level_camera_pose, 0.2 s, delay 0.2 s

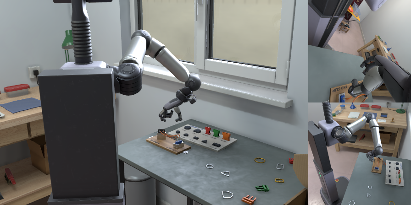R 61 572 1480, 0 100 0, -100 0 5, 26, tips 13 13 91, 13 66 92, 5 37 62, -8 34 55. Base. Camera 742, -1 31 95, 100 2 0
R515643620500600500400500505026t500500500i500500500m500500500r500500500 B500500500

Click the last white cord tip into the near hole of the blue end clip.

done
